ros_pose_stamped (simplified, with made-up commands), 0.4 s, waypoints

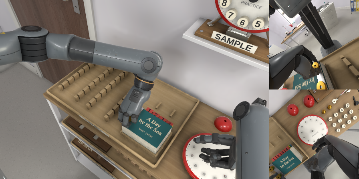R 534 -314 168, -28 81 -52, 16 -50 -85, 45, tips 17 16 123, 26 78 125, 6 78 124, -13 40 66. L 493 -60 103, 0 0 -100, 98 20 0, 19, tips 18 -29 124, 25 -66 125, 6 -63 125, -14 -43 57. Base. Camera 193 -340 727, 50 43 -75, 67 -74 2
right_pose: {position: {x: 0.5336, y: -0.3141, z: 0.1680}, orientation: {x: -0.861, y: -0.139, z: 0.082, w: 0.481}}
right_gripper: {position: 0.0449}
right_thumb: {thumb_x: 0.0167, thumb_y: 0.0163, thumb_z: 0.1232}
right_index: {index_x: 0.0264, index_y: 0.0778, index_z: 0.1247}
right_middle: {middle_x: 0.0056, middle_y: 0.0776, middle_z: 0.1243}
right_ring: {ring_x: -0.0131, ring_y: 0.0404, ring_z: 0.0664}
left_pose: {position: {x: 0.4927, y: -0.0600, z: 0.1025}, orientation: {x: -0.631, y: -0.776, z: 0.000, w: 0.002}}
left_gripper: {position: 0.0193}
left_thumb: {thumb_x: 0.0180, thumb_y: -0.0285, thumb_z: 0.1236}
left_index: {index_x: 0.0252, index_y: -0.0656, index_z: 0.1250}
left_middle: {middle_x: 0.0056, middle_y: -0.0630, middle_z: 0.1245}
left_ring: {ring_x: -0.0135, ring_y: -0.0426, ring_z: 0.0571}
base: {forward: 0.0000, left: 0.0000, turn_left: 0.000}

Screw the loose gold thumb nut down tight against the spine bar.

right_pose: {position: {x: 0.5337, y: -0.3140, z: 0.1678}, orientation: {x: -0.861, y: -0.140, z: 0.082, w: 0.482}}
right_gripper: {position: 0.0450}
right_thumb: {thumb_x: 0.0168, thumb_y: 0.0161, thumb_z: 0.1232}
right_index: {index_x: 0.0261, index_y: 0.0779, index_z: 0.1246}
right_middle: {middle_x: 0.0056, middle_y: 0.0777, middle_z: 0.1243}
right_ring: {ring_x: -0.0132, ring_y: 0.0404, ring_z: 0.0665}
left_pose: {position: {x: 0.4930, y: -0.0613, z: 0.1021}, orientation: {x: -0.585, y: -0.811, z: -0.002, w: -0.001}}
left_gripper: {position: 0.0310}
left_thumb: {thumb_x: 0.0179, thumb_y: -0.0211, thumb_z: 0.1235}
left_index: {index_x: 0.0263, index_y: -0.0729, index_z: 0.1250}
left_middle: {middle_x: 0.0056, middle_y: -0.0718, middle_z: 0.1245}
left_ring: {ring_x: -0.0135, ring_y: -0.0415, ring_z: 0.0593}
base: {forward: 0.0001, left: 0.0000, turn_left: 0.000}
